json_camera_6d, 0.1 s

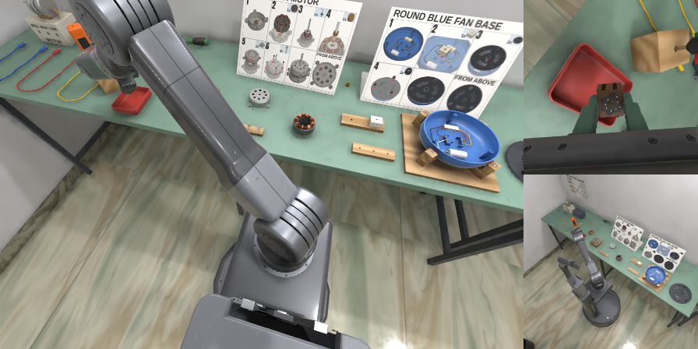R -487 -318 806, -41 8 91, -39 -92 -9, 31. Base. Camera 1432, 0 -52 -86
{"arm": {"position": [-0.487, -0.318, 0.806], "rotation": [-0.824, 0.391, -0.410, -0.388, -0.917, -0.094], "gripper": 0.031}, "base": [0.000, 0.000, 0.000]}

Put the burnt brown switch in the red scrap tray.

{"arm": {"position": [-0.487, -0.306, 0.825], "rotation": [-0.824, 0.391, -0.410, -0.387, -0.917, -0.095], "gripper": 0.000}, "base": [0.000, 0.000, 0.000]}
